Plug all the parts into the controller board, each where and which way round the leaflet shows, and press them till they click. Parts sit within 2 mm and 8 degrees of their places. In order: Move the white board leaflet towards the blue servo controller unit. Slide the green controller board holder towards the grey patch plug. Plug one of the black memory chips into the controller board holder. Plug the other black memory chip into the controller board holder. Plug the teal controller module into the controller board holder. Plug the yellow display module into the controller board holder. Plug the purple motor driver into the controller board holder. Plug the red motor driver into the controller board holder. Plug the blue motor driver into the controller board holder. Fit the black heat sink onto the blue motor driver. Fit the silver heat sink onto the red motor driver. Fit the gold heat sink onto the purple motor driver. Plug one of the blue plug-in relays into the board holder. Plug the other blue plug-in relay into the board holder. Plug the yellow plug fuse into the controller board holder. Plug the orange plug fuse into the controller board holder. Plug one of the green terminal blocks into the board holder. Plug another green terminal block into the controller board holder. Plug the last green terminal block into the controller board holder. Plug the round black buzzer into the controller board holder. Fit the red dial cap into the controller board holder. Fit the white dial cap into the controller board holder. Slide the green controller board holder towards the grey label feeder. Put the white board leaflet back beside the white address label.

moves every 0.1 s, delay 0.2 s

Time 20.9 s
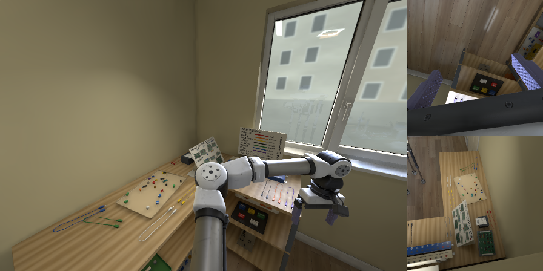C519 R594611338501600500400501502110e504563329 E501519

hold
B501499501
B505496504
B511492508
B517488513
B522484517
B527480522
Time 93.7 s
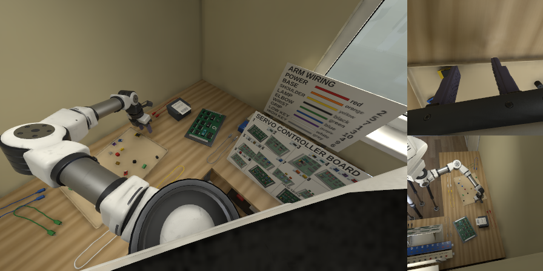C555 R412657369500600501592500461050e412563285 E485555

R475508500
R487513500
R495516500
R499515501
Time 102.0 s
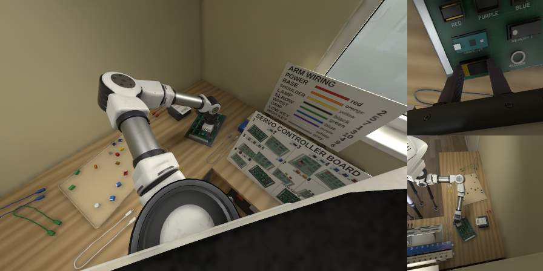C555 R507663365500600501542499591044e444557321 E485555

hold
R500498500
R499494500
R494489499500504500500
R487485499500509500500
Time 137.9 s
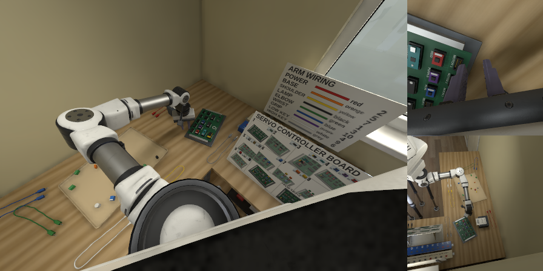C555 R466656369500600501405500470026e418569297 E485555

R442500458499460500500
R442500459499460500500
R442500459499460500500
R441500459500460500500
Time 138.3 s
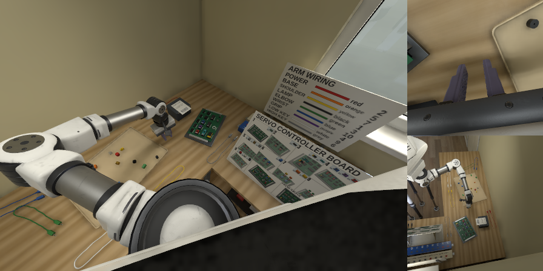C555 R442656352500600501436501423026e407565274 E485555

R443500460500461500500
R444500461500462500500
R450501465500466500500
R459501471500472500500
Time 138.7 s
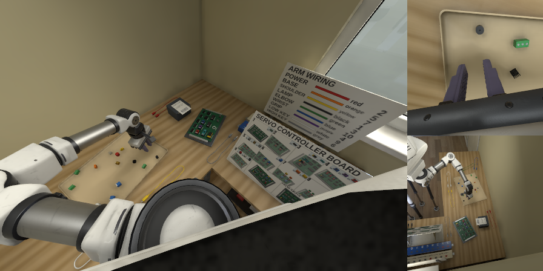C555 R418656335500600501486501401026e404562253 E485555

R471504479499480500500
R481509487499487500500
R490514493500493500500
R497516498
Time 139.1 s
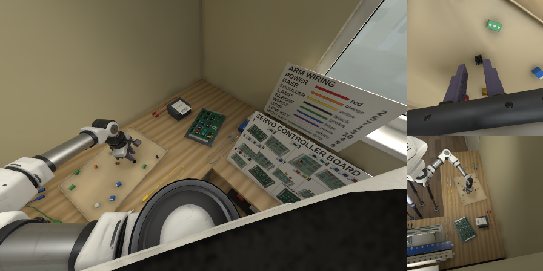C555 R406657327500600500516500401026e404562244 E485555

R500515499
R500512501
R500507500
R500503500
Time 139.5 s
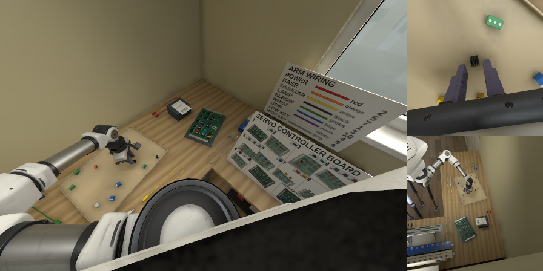C555 R404664325500600501520501402026e403566244 E485555

hold
hold
R500505500
R501510500
R501512500
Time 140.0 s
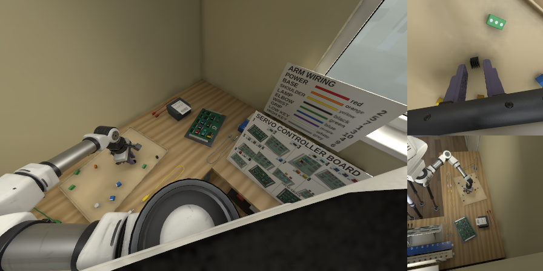C555 R404665325500600501520501402026e403566244 E485555

R500508501500501500500
R500504501
hold
hold
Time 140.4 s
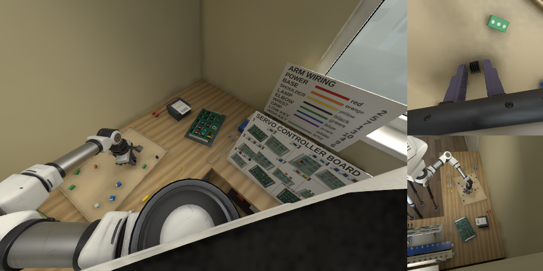C555 R404669325500600501519501402026e403568245 E485555

R500500500500500500474
hold
hold
hold
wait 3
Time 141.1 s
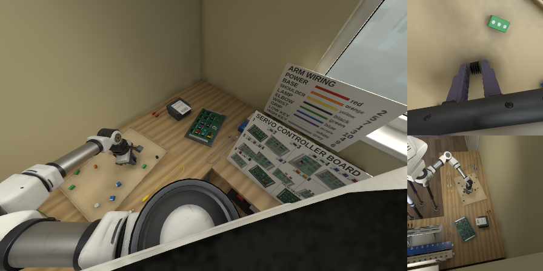C555 R404669326500600501519501402013e403568245 E485555

R500498500
R500495500
R500491500
R500489500
R500489500e500497496
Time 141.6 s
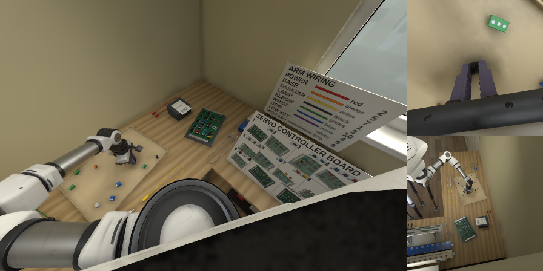C555 R404668325500600501519501402013e403567244 E485555

R500492499
R500496499
hold
hold
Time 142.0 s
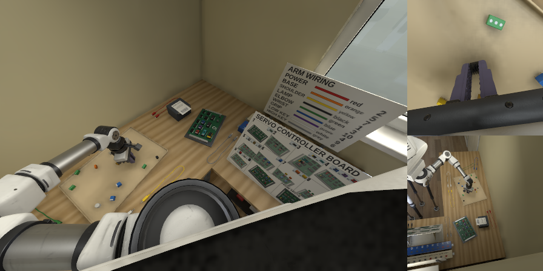C555 R404665325500600501519501402013e403567243 E485555

hold
R504495503
R510490507500502500500
R520484515500504500500
R529482521500506500500
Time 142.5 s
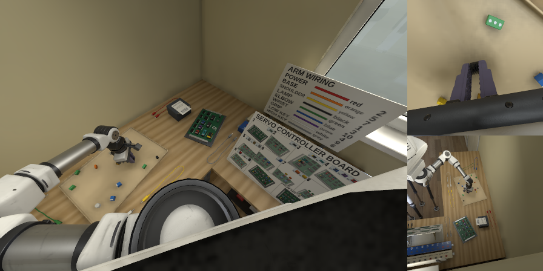C555 R405663326500600501519501402013e403566244 E485555

R541485529500508500500
R549490535500510500500
R555495538499511500500
R556498540500511500500
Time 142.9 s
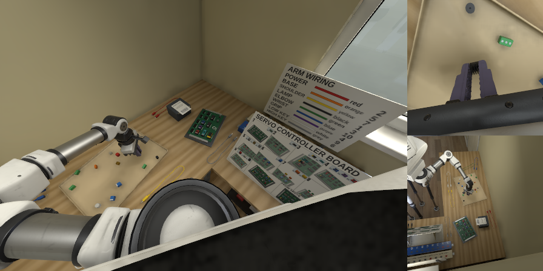C555 R419657336500600501510501400013e404563256 E485555

R557499541500511500500
R557500541501511499500
R557500540500511499500
R557500540500511500500
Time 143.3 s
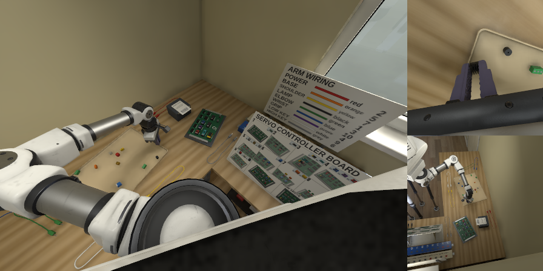C555 R442656352500600500494500400013e408565278 E485555

R558500541501511500500
R558500541501511500500
R557500541501511500500
R556500540500511500500
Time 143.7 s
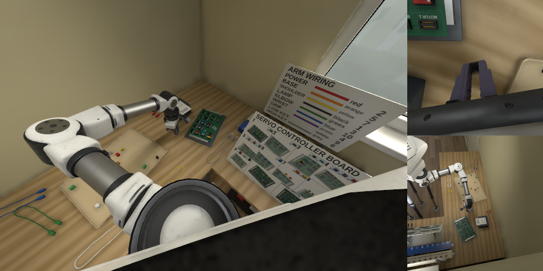C555 R466656368500600500478500402013e420568300 E485555

R552500537500511500500
R545500532501509500500
R534500525501507500500
R525501518501505500500
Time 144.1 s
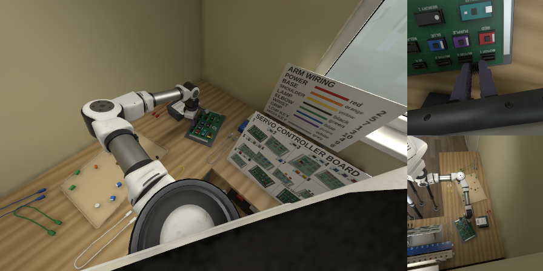C555 R488656384500600500464500407013e436572317 E485555

R514503510
R506505504
R501506501
R500505501
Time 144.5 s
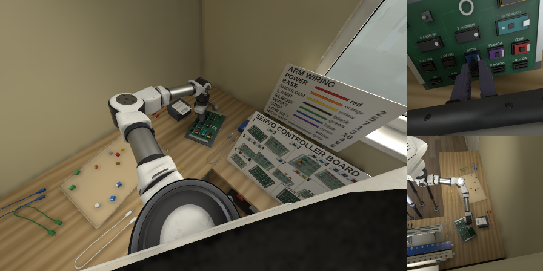C555 R497657390500600500458500409013e442573322 E485555

hold
R500501500500501500500
hold
hold
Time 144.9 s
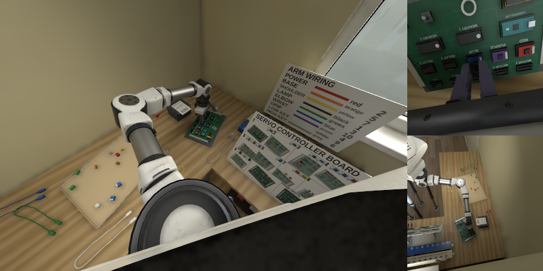C555 R497658391500600501458501409013e443575322 E485555

R500502500
R500504499500499499500
R501505499
R500505500
